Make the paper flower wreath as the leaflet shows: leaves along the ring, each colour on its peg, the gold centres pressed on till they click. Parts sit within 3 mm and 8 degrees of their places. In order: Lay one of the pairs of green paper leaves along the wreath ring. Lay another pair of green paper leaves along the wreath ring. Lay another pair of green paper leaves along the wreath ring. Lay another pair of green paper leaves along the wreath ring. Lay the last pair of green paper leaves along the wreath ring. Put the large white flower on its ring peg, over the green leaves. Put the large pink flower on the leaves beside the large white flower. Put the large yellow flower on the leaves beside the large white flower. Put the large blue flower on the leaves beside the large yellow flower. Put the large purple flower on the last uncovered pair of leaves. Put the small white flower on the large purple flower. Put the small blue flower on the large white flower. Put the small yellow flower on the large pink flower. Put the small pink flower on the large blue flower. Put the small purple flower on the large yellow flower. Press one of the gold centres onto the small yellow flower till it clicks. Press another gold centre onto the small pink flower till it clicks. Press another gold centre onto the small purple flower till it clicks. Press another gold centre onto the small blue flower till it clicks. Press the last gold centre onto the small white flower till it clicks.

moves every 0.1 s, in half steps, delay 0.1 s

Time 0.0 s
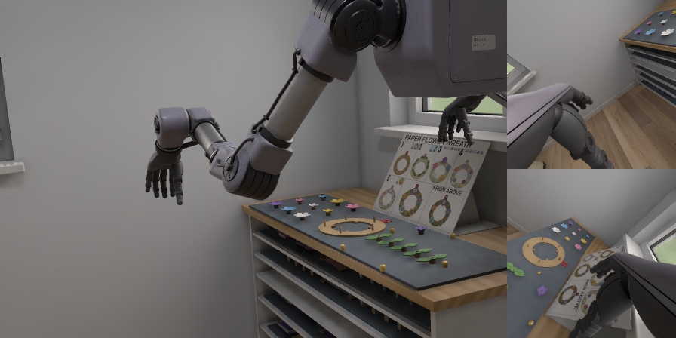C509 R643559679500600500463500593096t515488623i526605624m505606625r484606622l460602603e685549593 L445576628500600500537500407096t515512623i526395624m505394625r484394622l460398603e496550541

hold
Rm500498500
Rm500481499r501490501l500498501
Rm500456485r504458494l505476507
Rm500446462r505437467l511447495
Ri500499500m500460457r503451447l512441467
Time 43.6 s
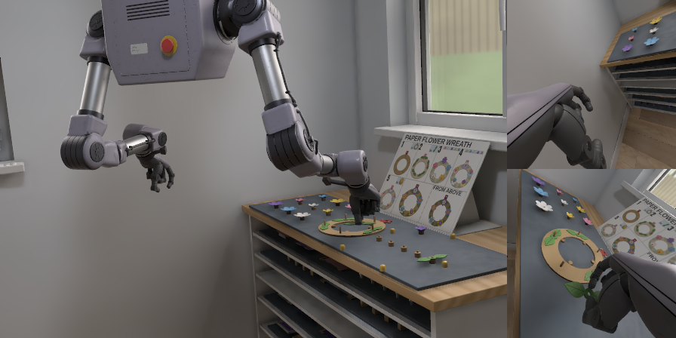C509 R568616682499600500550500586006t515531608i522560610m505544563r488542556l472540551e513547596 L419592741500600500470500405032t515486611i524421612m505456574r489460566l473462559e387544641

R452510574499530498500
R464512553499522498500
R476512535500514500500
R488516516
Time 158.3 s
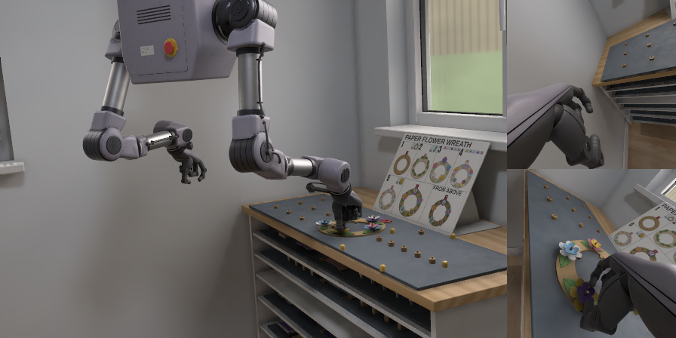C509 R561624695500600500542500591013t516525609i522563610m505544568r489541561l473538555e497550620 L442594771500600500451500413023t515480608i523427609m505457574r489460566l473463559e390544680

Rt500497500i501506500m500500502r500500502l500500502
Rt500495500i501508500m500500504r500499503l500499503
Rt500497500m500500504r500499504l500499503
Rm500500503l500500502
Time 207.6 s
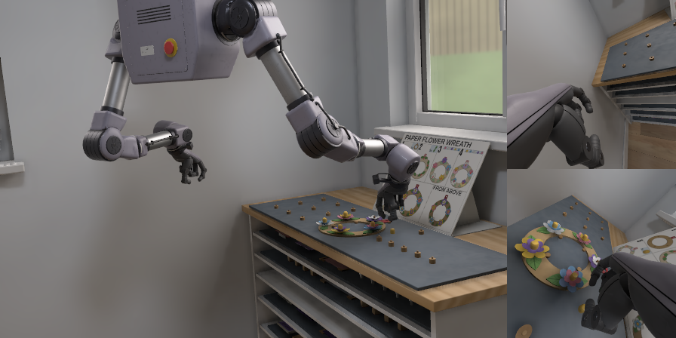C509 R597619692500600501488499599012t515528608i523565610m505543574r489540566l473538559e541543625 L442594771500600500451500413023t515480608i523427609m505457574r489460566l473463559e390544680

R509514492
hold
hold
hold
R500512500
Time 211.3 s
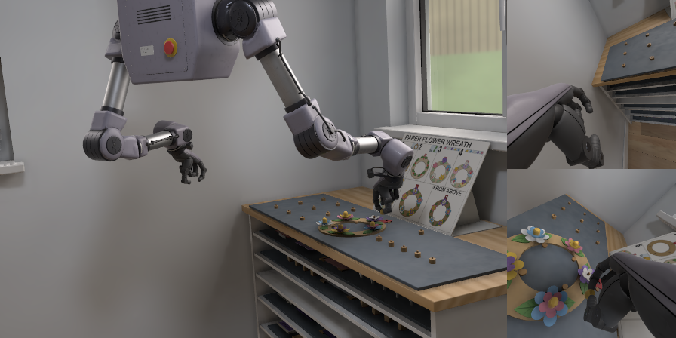C509 R593616712500600500489500599001t514534608i522556609m505545563r488543556l472540551e537546641 L442594771500600500451500413023t515480608i523427609m505457574r489460566l473463559e390544680

R485506562
R491508537
R496512514
R500514504
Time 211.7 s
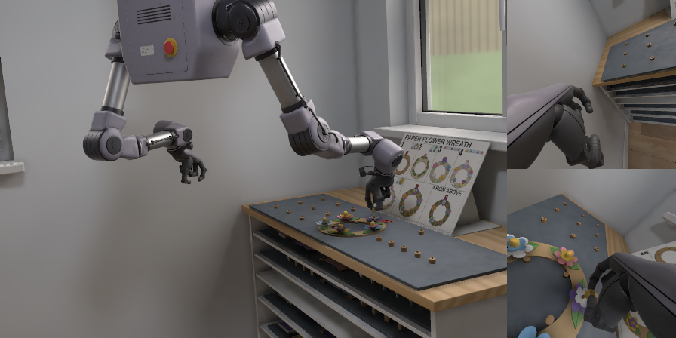C509 R591618721500600500489500599001t514534608i522556609m505545563r488543556l472540551e536546651 L442594771500600500451500413023t515480608i523427609m505457574r489460566l473463559e390544680

R500510500
hold
hold
hold
R500502500
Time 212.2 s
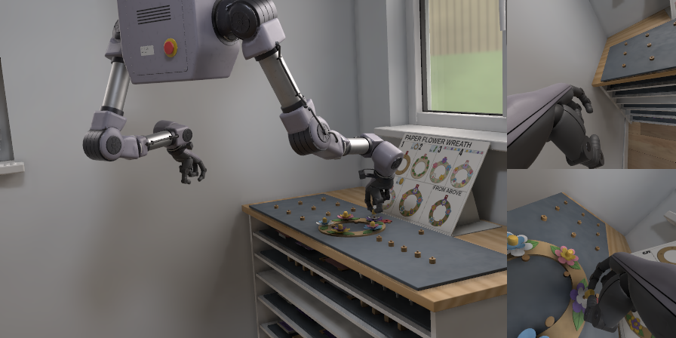C509 R591619721500600500489500599001t514534608i522556609m505545563r488543556l472540551e536546651 L442594771500600500451500413023t515480608i523427609m505457574r489460566l473463559e390544680

R500506500
R500508500
R500508500
R500508500
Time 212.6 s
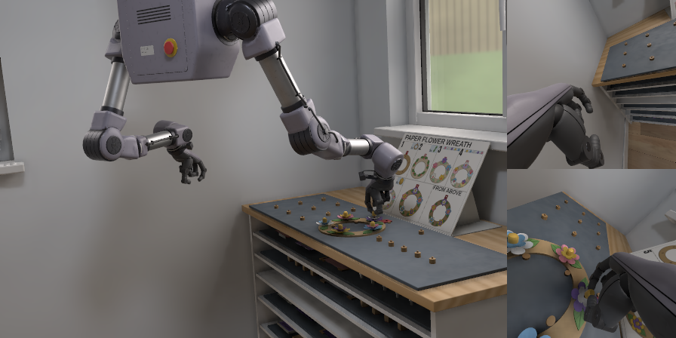C509 R591621721500600500489500599001t514534608i522556609m505545563r488543556l472540551e536545652 L442594771500600500451500413023t515480608i523427609m505457574r489460566l473463559e390544680

R500508500
hold
R500502500
hold
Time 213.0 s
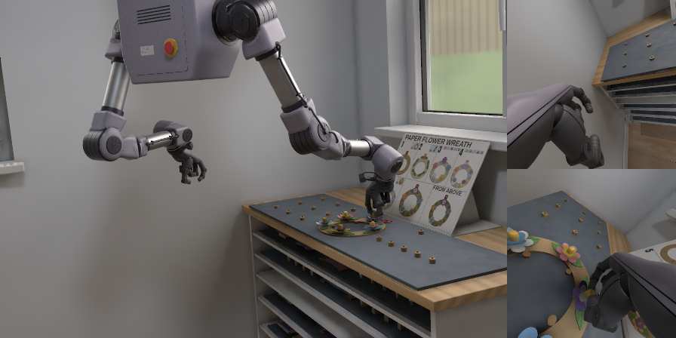C509 R591622721500600500489500599001t514534608i522556609m505545563r488543556l472540551e536545652 L442594771500600500451500413023t515480608i523427609m505457574r489460566l473463559e390544680

hold
R500506500
R500514500
R500516500
R497518499
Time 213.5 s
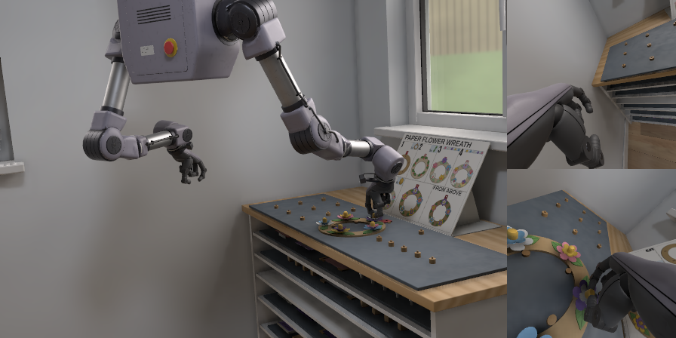C509 R591623721500600500489500599002t514534607i522556609m505545563r488543556l472540551e537545653 L442594771500600500451500413023t515480608i523427609m505457574r489460566l473463559e390544680

hold
hold
hold
R497512495
R497504495
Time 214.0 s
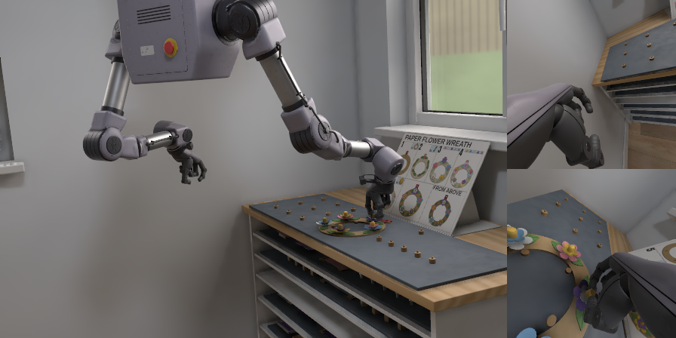C509 R591624722500600500489500599002t514533607i522555607m505545563r488543556l472540551e537545653 L442594771500600500451500413023t515480608i523427609m505457574r489460566l473463559e390544680

R498496497
R498494497t504513495i499490495l500501500
R499494498
R500494500
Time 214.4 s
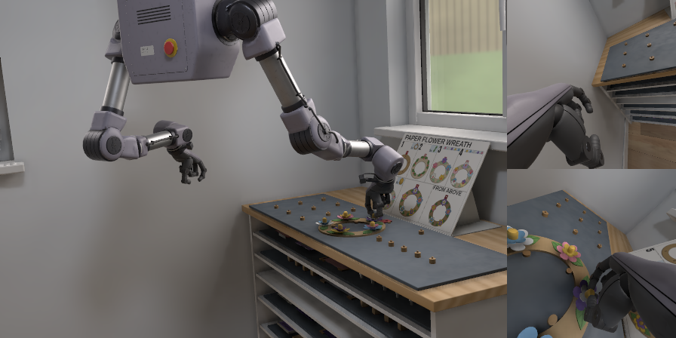C509 R591623721500600500489500599001t514534608i522556609m505545563r488543556l472540551e536545652 L442594771500600500451500413023t515480608i523427609m505457574r489460566l473463559e390544680

hold
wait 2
R500502500
Rt503509496i499491495
R500502500t501503499i500497499
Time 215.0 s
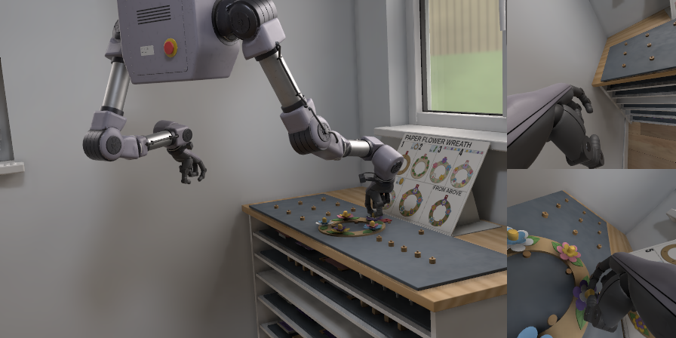C509 R591622721500600500489500599001t514534608i522556609m505545563r488543556l472540551e536545652 L442594771500600500451500413023t515480608i523427609m505457574r489460566l473463559e390544680

Rt500499500i500501500
hold
Rt500499500
Rt500499500i500501500
Rt500497500i500503500
Rt501494501i501507500m500499503r500499503l500499502
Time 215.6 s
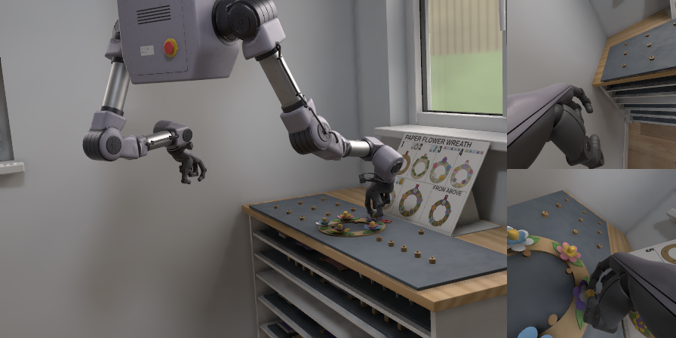C509 R591623721500600500489500599005t514532608i522559610m505545563r488543556l472540551e536545652 L442594771500600500451500413023t515480608i523427609m505457574r489460566l473463559e390544680

Rt501496500m500499507r500499505l501498505
Rt501499500i500503500m500498507r500499505l501497506
Rm500500506r500499505l500499505
Rm500500504r500499505l500500504
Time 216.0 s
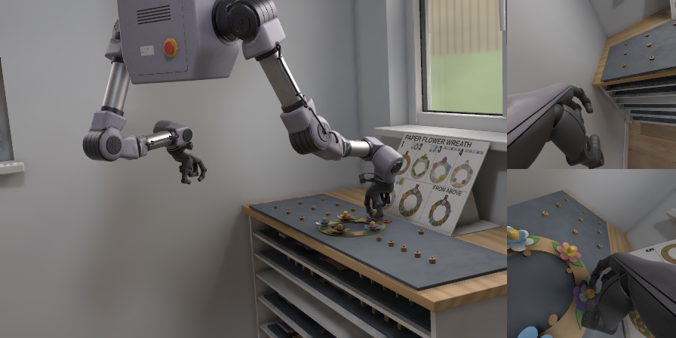C509 R591623721500600500489500599011t515528608i522565610m505543570r488542561l473538556e536545652 L442594771500600500451500413023t515480608i523427609m505457574r489460566l473463559e390544680

Rm500501503r500499504
hold
Rr500499501
R500496500m500500501
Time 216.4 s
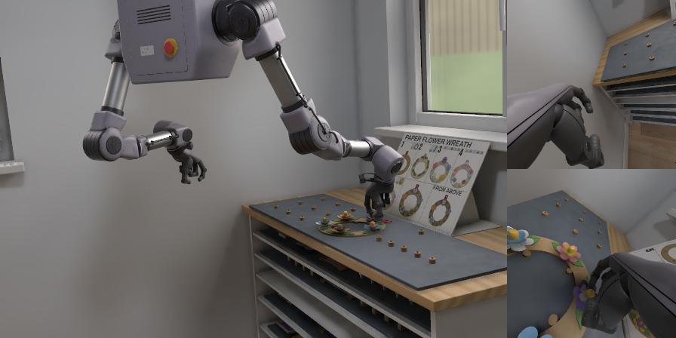C509 R591623721500600500489500599011t515528608i522564610m505544574r489540566l473538559e536545652 L442594771500600500451500413023t515480608i523427609m505457574r489460566l473463559e390544680

R500480500
R499462498500502500500t500498500i500502500
R491442489500506500500t500495500i500505500
R480432477500512500500t500491501i501508500
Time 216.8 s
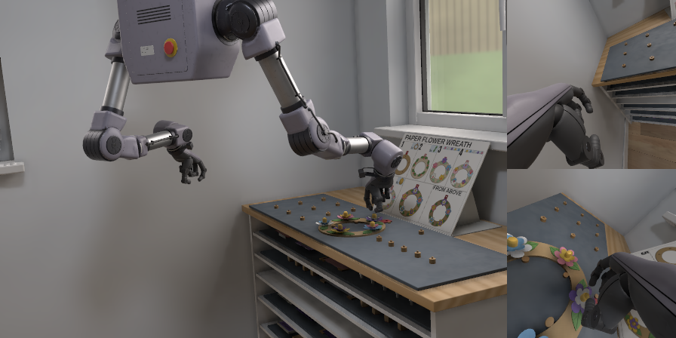C509 R590615720500600500491500600014t515527608i523567610m505544574r489540566l473538559e534547647 L442594771500600500451500413023t515480608i523427609m505457574r489460566l473463559e390544680

R468444465500520500500t500490501i501510500
R462460457500526500500t500489503i501511503
R457468453501528502500t500490507i501509507
R455468450501530502500i500507506
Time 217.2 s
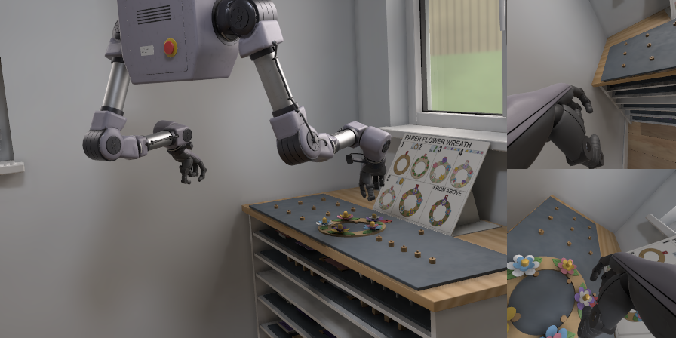C509 R582604712500600500508500600034t515513612i524580614m505544574r489540566l473538559e525550632 L442594771500600500451500413023t515480608i523427609m505457574r489460566l473463559e390544680

R453468446498530501500i500503504
R454468448498530501500
R457470453500528500500t500499501
R465474460500524500500
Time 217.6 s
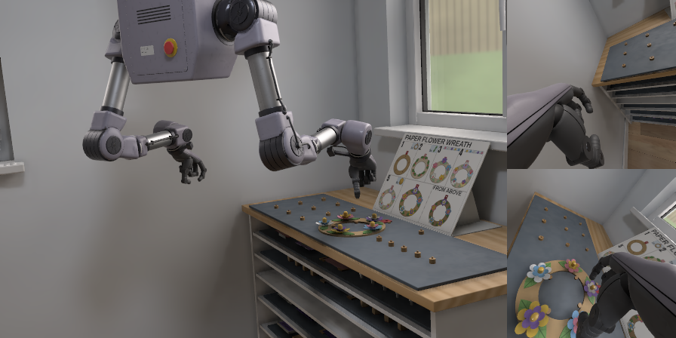C509 R573597701500600500530500595039t515510616i524583618m505544574r489540566l473538559e512550618 L442594771500600500451500413023t515480608i523427609m505457574r489460566l473463559e390544680

R476484475500516500500
R487490485500510500500
R493496492
hold
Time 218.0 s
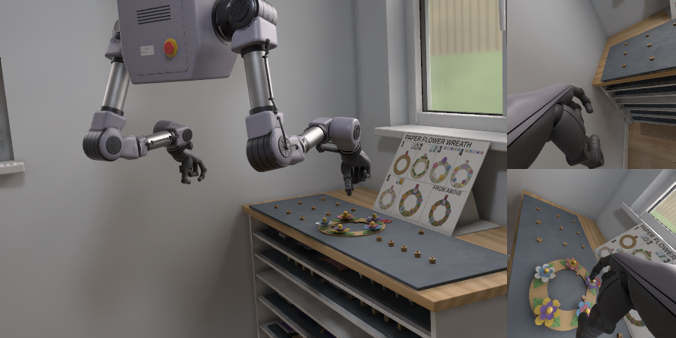C509 R569595697500600500538500592039t515509617i524583618m505544574r489540566l473538559e507549614 L442594771500600500451500413023t515480608i523427609m505457574r489460566l473463559e390544680

hold
hold
hold
hold
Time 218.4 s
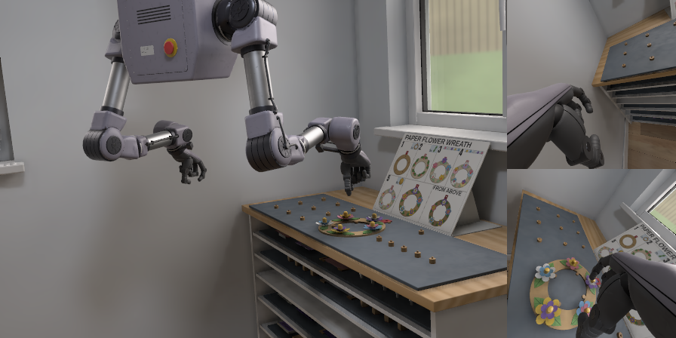C509 R569595697500600500538500593039t515509617i524583618m505544574r489540566l473538559e507549614 L442594771500600500451500413023t515480608i523427609m505457574r489460566l473463559e390544680

hold
hold
hold
hold
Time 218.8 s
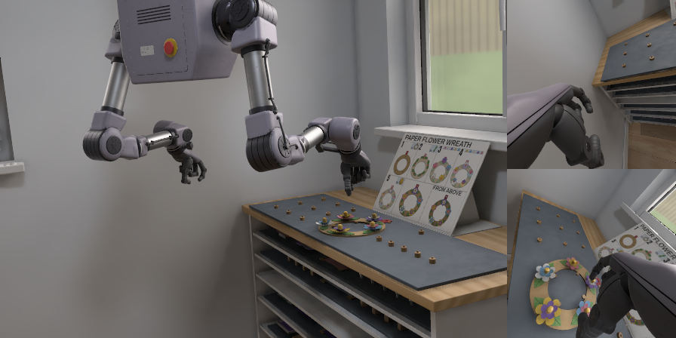C509 R569595697500600500538500593039t515509617i524583618m505544574r489540566l473538559e507549614 L442594771500600500451500413023t515480608i523427609m505457574r489460566l473463559e390544680

done
